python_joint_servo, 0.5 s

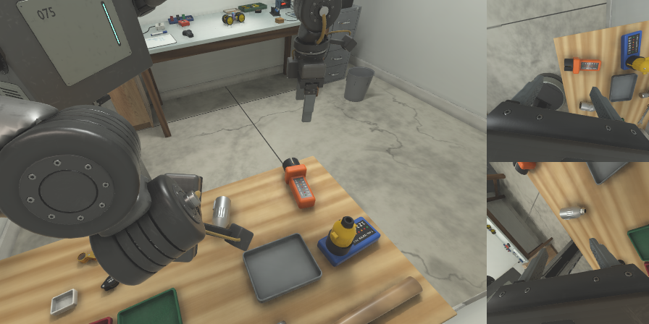R joints 108 35 -128 83 -48 54 -52, 533 -232 207, -33 53 -78, 23 -76 -61, 80. L joints 113 0 -129 62 -65 38 -5, 642 113 242, 0 0 -100, 38 -92 0, 90. Torso joints 699. Camera 733 -404 554, -33 63 -70, 91 40 -7
right.servo_j([1.888, 0.609, -2.233, 1.457, -0.835, 0.944, -0.914])
right.gripper.move(0.080)
left.servo_j([1.964, 0.001, -2.260, 1.081, -1.132, 0.662, -0.088])
left.gripper.move(0.090)
torso.move(0.699)

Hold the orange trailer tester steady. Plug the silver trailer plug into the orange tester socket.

right.servo_j([1.826, 0.657, -2.246, 1.470, -0.593, 0.985, -1.620])
left.servo_j([1.896, -0.091, -2.306, 0.941, -1.108, 0.700, -0.748])
